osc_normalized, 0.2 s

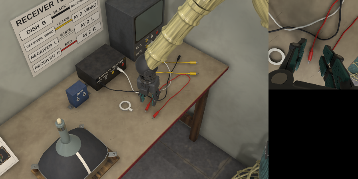R 662 -202 52, -2 -12 -99, -99 17 0, 43. Base. Camera 465 620 1119, 20 -61 -77, -96 -27 -3

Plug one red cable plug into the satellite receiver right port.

[0.004, 0.002, -0.093, 0.000, 0.000, 0.027, 0.55, 0.000, 0.000, 0.000]
